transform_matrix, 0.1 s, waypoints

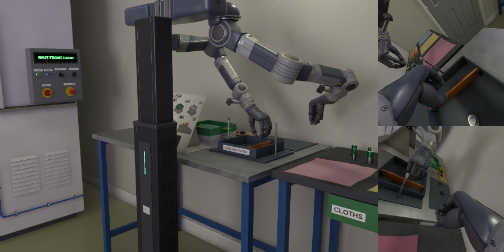R 422 -434 1022, 5 17 -98, 34 93 18, 0, tips 14 43 123, 22 52 126, 4 51 125, -12 51 122, -28 53 110. L 315 -223 947, 5 -10 -99, 12 99 -9, 23, tips 15 -28 124, 21 -66 125, 4 -66 125, -13 -66 121, -28 -68 109. Base. Camera -994 -1153 1270, 67 72 -17, 73 -68 -1
right matrix: -0.940 0.336 0.054 0.422 0.340 0.925 0.169 -0.434 0.007 0.178 -0.984 1.022; gripper: 0.000; thumb: 0.014 0.043 0.123; index: 0.022 0.052 0.126; middle: 0.004 0.051 0.125; ring: -0.012 0.051 0.122; little: -0.028 0.053 0.110
left matrix: -0.991 0.124 0.049 0.315 0.119 0.988 -0.098 -0.223 -0.061 -0.091 -0.994 0.947; gripper: 0.023; thumb: 0.015 -0.028 0.124; index: 0.021 -0.066 0.125; middle: 0.004 -0.066 0.125; ring: -0.013 -0.066 0.121; little: -0.028 -0.068 0.109
base: 0.000 0.000 0.000

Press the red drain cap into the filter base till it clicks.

right matrix: -0.939 0.340 0.055 0.421 0.344 0.924 0.166 -0.433 0.006 0.175 -0.985 1.022; thumb: 0.014 0.045 0.122; index: 0.022 0.051 0.126; middle: 0.003 0.051 0.125; ring: -0.013 0.051 0.122; little: -0.027 0.053 0.110
left matrix: -0.989 0.139 0.050 0.330 0.134 0.986 -0.095 -0.219 -0.063 -0.087 -0.994 0.967; index: 0.022 -0.066 0.125; little: -0.027 -0.067 0.110
base: 0.000 0.001 0.000
